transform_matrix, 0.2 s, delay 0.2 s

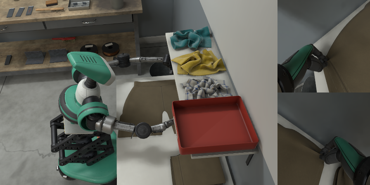R 803 -344 796, 0 -1 -100, 98 -18 1, 0, tips 16 36 125, 21 51 126, 5 49 125, -12 47 122, -28 49 109. L 772 93 798, 1 0 -100, -98 18 -1, 0, tips 15 -38 124, 20 -52 126, 4 -53 125, -12 -47 122, -27 -49 109. Base. Camera 205 -1218 2241, 12 66 -74, 97 -24 -6
right matrix: 0.181 0.984 0.003 0.803 0.984 -0.181 -0.010 -0.344 -0.009 0.005 -1.000 0.796; gripper: 0.000; thumb: 0.016 0.036 0.125; index: 0.021 0.051 0.126; middle: 0.005 0.049 0.125; ring: -0.012 0.047 0.122; little: -0.028 0.049 0.109
left matrix: -0.182 -0.983 0.010 0.772 -0.983 0.182 -0.004 0.093 0.002 -0.010 -1.000 0.798; gripper: 0.000; thumb: 0.015 -0.038 0.124; index: 0.020 -0.052 0.126; middle: 0.004 -0.053 0.125; ring: -0.012 -0.047 0.122; little: -0.027 -0.049 0.109
base: 0.000 0.000 0.000

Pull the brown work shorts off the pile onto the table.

right matrix: 0.181 0.983 0.025 0.801 0.983 -0.180 -0.018 -0.345 -0.013 0.027 -1.000 0.800; thumb: 0.019 0.070 0.108; index: 0.019 0.032 0.117; middle: 0.005 0.042 0.121; little: -0.027 0.049 0.109
left matrix: -0.174 -0.984 0.026 0.772 -0.985 0.173 -0.009 0.095 0.004 -0.027 -1.000 0.802; thumb: 0.019 -0.069 0.109; index: 0.019 -0.031 0.117; middle: 0.005 -0.043 0.121
